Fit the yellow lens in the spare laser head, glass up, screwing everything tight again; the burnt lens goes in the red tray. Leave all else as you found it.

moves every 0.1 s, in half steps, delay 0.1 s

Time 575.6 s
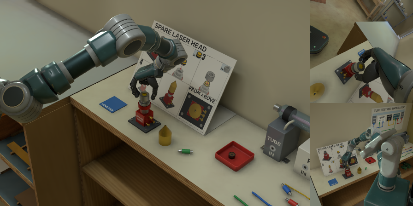C536 R495772630501600501404501526043t515517624i524576625m506576625r490540566l479539560e480676570

R497500499498416501500
R497500497500428500500t500502500i500498500m500497500e465530570
R495498498500452500500t500508500i500493500m500492500
Rt500512500i500489500m500488500
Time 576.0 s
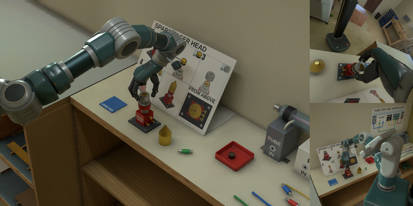C536 R495772630500600501405500468041t515518624i524575625m506575625r490540566l479539560e476685583

Rt500505500i500495500m500496500
R499500496500508500500t501509498i499497499m500496498r500500499l500500499
R499500498500544500500t503524492i498490497m499490495r500500497l500500498e528504463
R499500498500584500500t505537485i498482495m499482492l501500497
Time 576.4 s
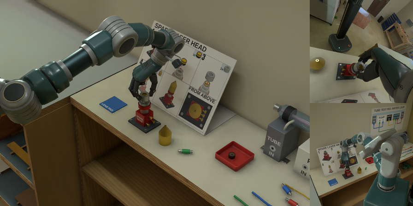C536 R495772630500600500405500469030t514524624i523570625m506569625r490540566l479539559e475685585

R499498496500608500500t505537484i498481494r500500497
R496496495500612500500t505537484i498478493m500480492r500500497l501501497
R494496496502614499500r500500497
R494496496503614501500r500500497l500500498
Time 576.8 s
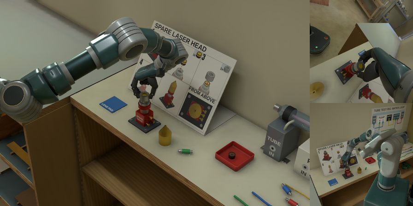C536 R495772630500600500409500542027t513527624i524569625m506568625r490540562l479539556e482679569

R495496498503614501500t508537484i496480493r500500497l500500498
R495496498500614500500t509535485i496481494m499481492l500500498
R495496498500614500500t509534486i497482494m499482493r500501497l500501498
R495498498500614500500t508533486m499483493l500501498
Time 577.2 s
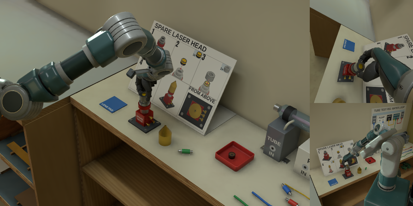C536 R495772630500600500469500595027t513526624i524569625m507568625r490540559l479540553e481667555

R495496498502612499500t507533487i498483495m499484494
R496496500500612500500r500501499l500501499
R496496501500614500500m499485494l500501499e491498521
R494498502500614500500e518530508
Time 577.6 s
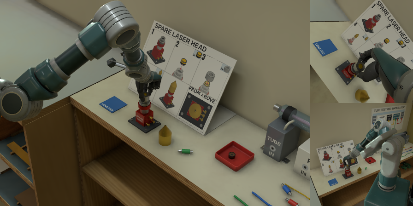C536 R495772630500600500547500588027t514525624i525568625m507567625r490541557l478541551e476660556

R496498500500614500500t507533488i497485495m499486494r500502499e533554508
R496498500500608500500t508532488e520548535
R493498499498572501500m500487495
R494498500498530501500m500487495r499501500e500512517
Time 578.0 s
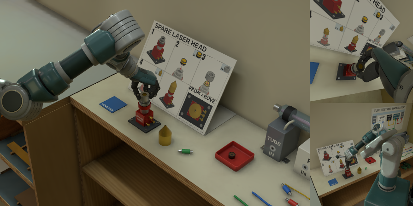C536 R495772630500600500596500530027t514525624i523568625m506567625r490543556l478542551e480667559

R496496500500506500500t507533487i498483494m500486494
Rt507534487m500485494
Rt505528490i498485496m500488495
Rt501511498i499494499m500495499
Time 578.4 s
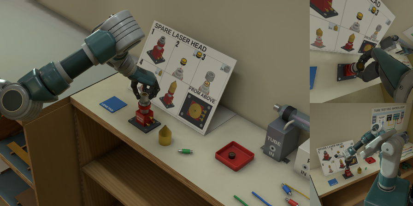C536 R495772630500600500597500524027t516525624i524569625m506567625r490543556l478542551e480669561

Rt499499500i500501500m500501500
R496498501500502500500t499499500i500501500m500501500
R496498501500498500500t500498500i500501500m500502500
R496498501499460498500t500498500i500502500m500502500
R497498499499418498500t500495500i500505500m500504500r500499501l500500501
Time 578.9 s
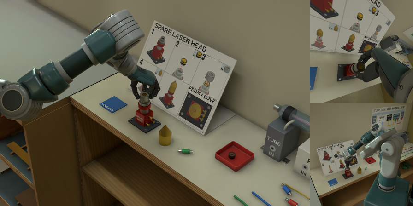C536 R495772630500600499597500526033t515523624i524571625m506570626r490543556l478542551e480669562

R500498494500396500500t500493500i500507500m500507499r500498503l500499504e530512413
R500498494502392499500t500495500i500504500r501497505l501497504e514500434
R497498499502404499500i500501500m500503500r500498506l500499504
R496500501499420498500r500500504l500500502
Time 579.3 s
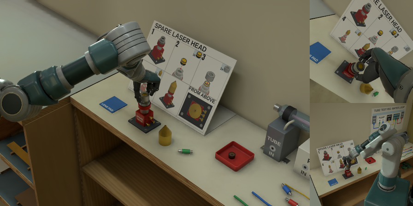C536 R495772630500600500555500584045t515517624i524577625m506577625r490541560l478540554e484669547

R499498503501430497500t500501500r500500504l500500502
R501496502504424499500r500500502e441454590
R498494501502410499500r500500502l501500502e468488571
R494498496498400501500r500500502e509528533
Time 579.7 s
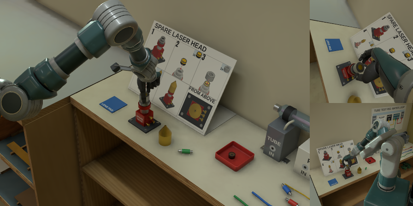C536 R495772631501600501502499600044t515517624i524576625m506577625r490540564l478539557e475660558

R497502493498396501500l501500502e535556507
R500502494498394501500e535566518
R499500496498392501500e530572531
R496498500500390500500l500500501
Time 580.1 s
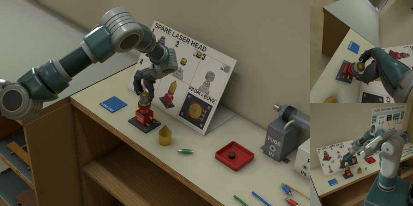C536 R495772630501600500433500574044t515517624i524576625m506577625r490540566l479539559e479668563

R497498499500392500500
R496498500500392500500
R496498500499392498500e485564571
R495498498498414501500t500505500i500494500m500494500
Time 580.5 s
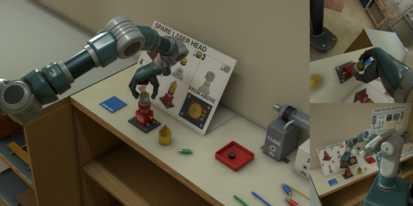C536 R495772630500600501400501494044t515517624i524576625m506577625r490540566l479539559e479683578

R495498498498458501500t500511500i500489500m500489500
Rt500511500i500488500m500488500
Rt501503499i500499499m500499499
R499500498500526500500t502516495i499493497m500494496r500500498l500500498
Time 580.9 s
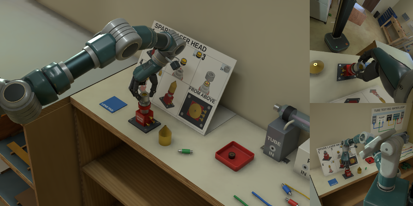C536 R495772630500600500403500475030t514523625i524569626m506569626r490540566l479539559e477686581

R499500498500568500500t504531488i498487495m500487493r500500497
R499498496502598499500t504537485i497482494m499483493l501500497
R496496495502608499500t504534486r500500497
R495496498501610502500t505535486i497479494m500481493r500500497l501501498
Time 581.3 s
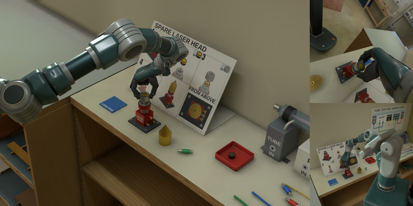C536 R495772630501600500403500525027t514527623i524570625m505569624r490540563l479540557e481681573

R496496500501610502500l500500498
R496496500503610501500t505535485r500500497l500500498
R495496498502610499500
R495496498500610500500t506537484m499483493r500501497l500501498
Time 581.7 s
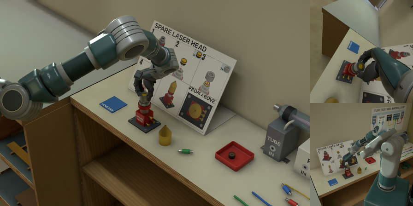C536 R495772630500600500450500586027t514526624i524569625m507568625r490540560l479540554e483671557

R496496500500610500500
R496496500500610500500
R496496500502610499500t507536485i497481494r500501498l500501498
R496496500502602499500e484488524
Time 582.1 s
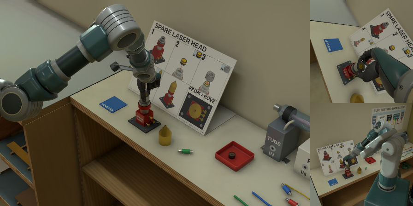C536 R495772630500600500526500597027t513526624i524568625m506568625r490541558l479541553e477661554

R496496500500586500500e503508512
R496496500500558500500t508535486i497482494m499484493r499501499e512518504
R497496499499528498500
R497496499499508498500t509533487m499484494r499501499
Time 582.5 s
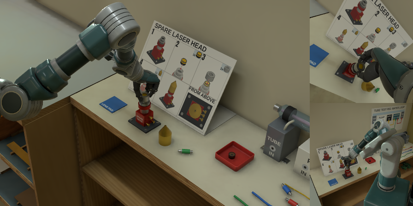C536 R495772630500600500571500570027t512526624i524568625m506568625r490542556l478542551e477661557

Rt509533487i497483495
hold
Rt510533487m500485494r500501500
hold
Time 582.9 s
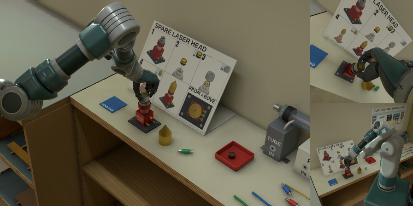C536 R495772630500600500572500569027t513526624i524569625m506568625r490542556l478542551e477661557

hold
R498496501
hold
hold
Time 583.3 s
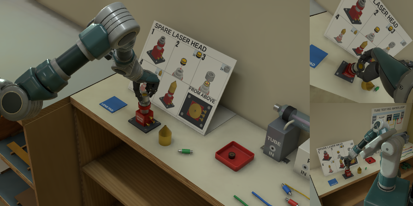C536 R495772630500600500572500570027t513526624i524569625m506568625r490543556l478542551e477661557

Rt505517495i499491497m500492497e508508493
R497496499500500500500t499500500i500499500m500499500
Rt500499500i500501500m500501500e514514486
R497496499500498500500t500499500i500502500m500502500
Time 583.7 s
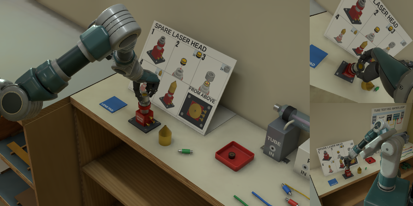C536 R495772630500600499572500570030t513524624i524569625m506569625r490543556l478542551e478662556

Rt501499500i500502500m500502500
Rt501499500i500503500m500503500
Rt501492500i500507500m500507500r500498503l501498502
Rt501493500i500505500m500506500r500497504l501497503
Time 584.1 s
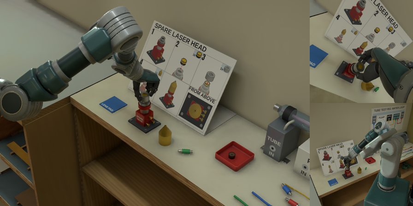C536 R495772630500600500571500570035t513522624i524572625m506572625r490543556l478542551e479663555

Rt501496500m500503500r500498507l500499504
Rl500499503
Rr500500504
Rl500500502
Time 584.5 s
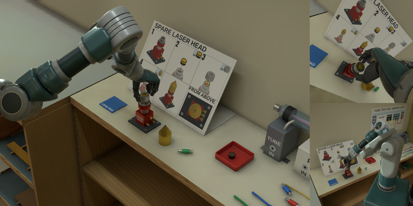C536 R495772630500600499571500570045t514517624i524576625m506576625r490540563l478539555e479663555

R497500497r500500502l501500502
R497502497r500500502
Rl501500502
Rl500500502
hold
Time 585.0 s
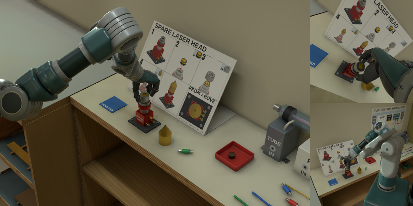C536 R495772630500600499571500570044t515517624i524576625m506576625r490540566l479539558e479664555

hold
R497476499e505500481
R499456496500496500500t500497500i500503500m500503500e505494464
R508456482502480499500t500493500i500508500m500508500e501488450
R519472467500462500500m500508500e495482450
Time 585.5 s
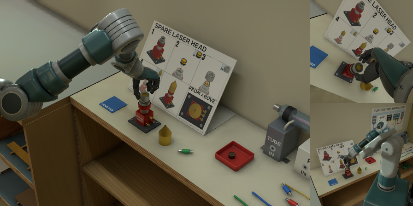C536 R495768630500600500570500571045t515516624i524577625m506577625r490540566l478539559e480663551

R527492455500448500500e490476463
R532506451499442498500e475466503
R538514448501436497500e466464544
R542518442501426497500e480486551
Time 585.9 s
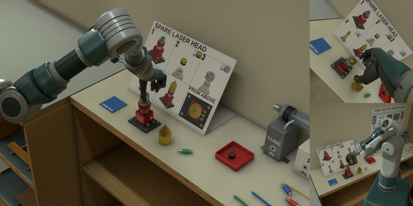C536 R501766621500600500543500590059t514510624i524584625m506584625r490540566l478539559e477658544

R542528434500418500500e509520533
R542542427498416501500e536554516
R539550435498428501500
R523548456498454501500
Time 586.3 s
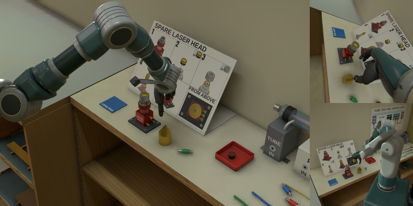C536 R510771609501600501488500599059t514510624i524584625m506584625r490540566l478539559e477660550

R507536480500478500500
R498516494
R497502499500498500500
hold
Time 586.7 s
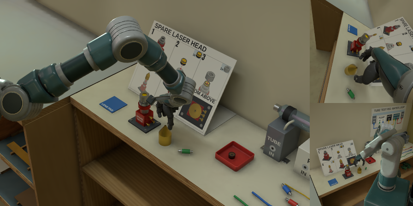C536 R514779603501600500466500594059t514510624i524584625m506584625r490540566l478539559e483668550

R497498499
R497504499
R497514497
R497524497
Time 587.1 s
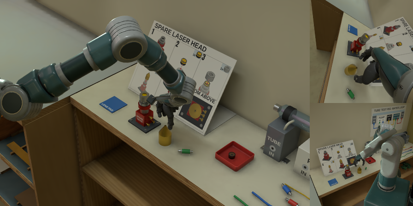C536 R514780603500600500466500594059t514510624i524584625m506584625r490540566l478539559e483668551

R497530497
R497540499
R497558499
R497562497
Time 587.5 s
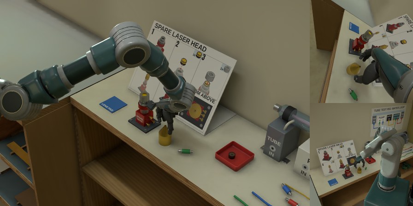C536 R514786603500600500466500594059t514510624i524584625m506584625r490540566l478539559e486673551

R497546497
R497522499t501506500i500495500m500496500
Rt501512500i500490500m500490500
R497500499t500513500i500488500m500488500
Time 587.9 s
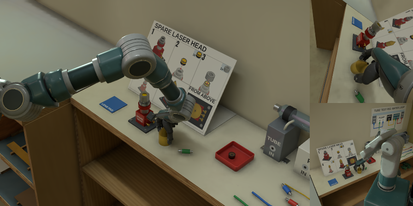C536 R514796603500600500466500594058t515511624i524583625m506584625r490540566l478539559e489681550

R497498499502498499500t500510500i499488500m500488500
Rt500506499i499497499m500498499
Rt502522495i498491498m500493497r500500497l500501498
Rt504537487i498485495m499486494l501500497
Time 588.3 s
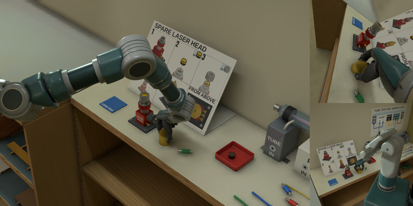C536 R514796603500600501465500594041t515518625i524574626m506574626r490540566l478539559e489682550

Rt504538486i498481495m499483494r500500497l501501497
Rt504539485i498478494m500480493r500500497l501501498
Rm500480493r500500497l501500498
Rl500500498
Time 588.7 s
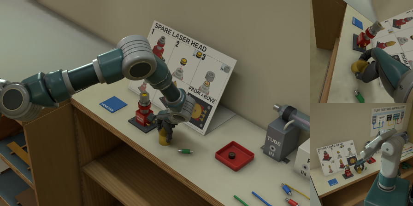C536 R514797603500600501465500594038t516522624i524575625m506575625r490540562l479540556e489682550

Rr500500497l500500498
hold
Rr500501497l500501498
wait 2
R496488500t503537486r500501499l500501498
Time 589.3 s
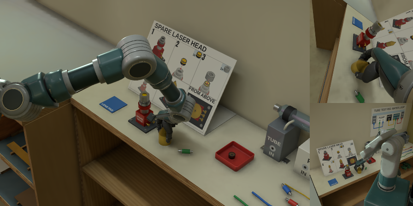C536 R514797603500600501465500594038t515522624i525575625m506575625r490541558l478541552e489682550

R496476500
R496446500500502500500e484462509
R492418501500504500500m500481494r499501499
R487396512500512500500
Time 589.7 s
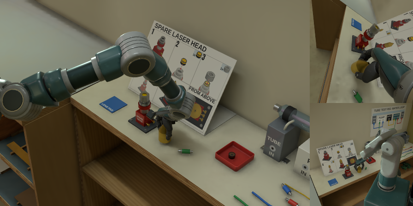C536 R514792603500600501466500594038t515522624i525575625m506575625r490542557l478542551e487677550

R481394518498522501500
R474400532498538501500t504536487i497479495r500501500
R463412547500554500500e452430487
R452432564500568500500e458446487
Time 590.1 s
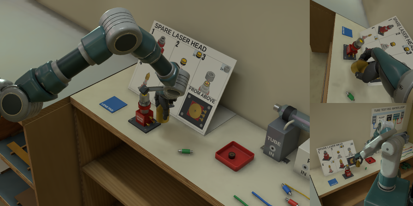C536 R511771608500600500481500598038t515522624i525575625m506575625r490542556l478542551e477660550

R447452573501578502500e460458507
R446472575501582502500
R447486571500578500500t503535487i497480495m500482494e497500519
R458502551500560500500t503535488
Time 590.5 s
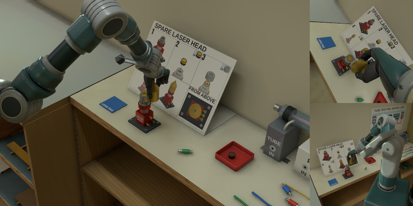C536 R501760622500600500534500594038t515522624i524575625m506575625r490543556l478542551e468650551

R474512526498538501500e543544489
R489508511502518499500e529532493
Re512514497
hold
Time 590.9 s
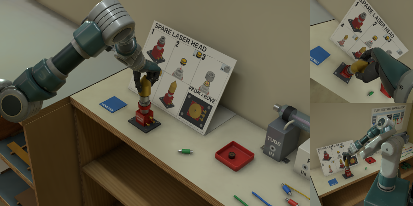C536 R495762630500600500562500579038t515521624i524575625m506575625r490543556l478542551e474655550

hold
hold
hold
R499500496
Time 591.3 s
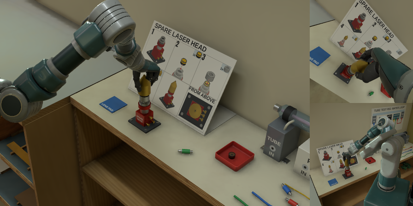C536 R495761630500600500562500579038t515521624i524575625m506575625r490543556l478542551e474656550

R499502496
hold
hold
hold
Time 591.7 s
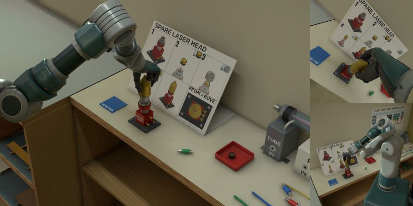C536 R495762630500600500562500579038t515521624i524575625m506575625r490543556l478542551e475656550

R497500499e506508500
R497506497e515518494
R497518497e528534489
R499530496e530540494
R499536498e527540502
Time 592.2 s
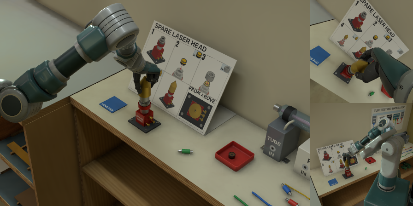C536 R495764630500600500562500579038t515521624i524575625m506575625r490543556l478542551e478659548

R497534499e522536506
R496526500500502500500e517528504
R497518497
R497508499
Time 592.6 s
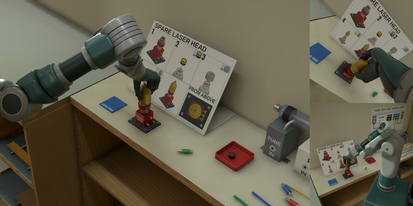C536 R495771630500600500562500579038t515521624i524575625m506575625r490543556l478542551e482666549

R499504498500506500500
R499504498500544500500
R499504498500584500500e490504556
R497504499500592500500
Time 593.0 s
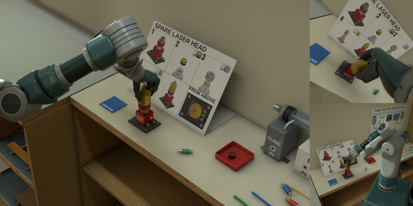C536 R495772630500600500571500571038t515521624i524575625m506574625r490543556l478542551e483668550

R497504499498578501500t503527492i498485497m500487496e492516555
R497504499498548501500t502510498i500495499m500495499
R499504496500520500500t501500500i500501500m500501500
Rt501499500i500502500
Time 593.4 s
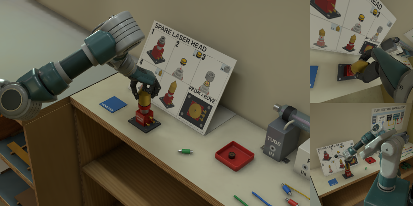C536 R495772630500600500597500525039t513520624i524574625m506574625r490543556l478542551e481669561

R497502497500494500500t501499500i500503500m500502500
R499500496500456500500t501499500i500503500m500502500
R499498496500414500500t501494500i500505500m500506500r500499501l500499501
R499498496499392498500t501491500i500506500m500508500r500500503
